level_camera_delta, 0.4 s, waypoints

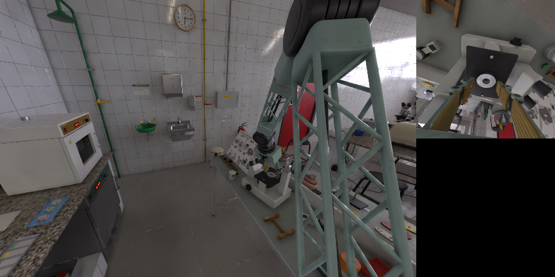R 415 533 762, 39 87 30, -59 -1 80, 69. Base. Camera 713, 0 37 93, 100 0 0

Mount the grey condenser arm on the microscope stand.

R493477494500500500500 B500500500
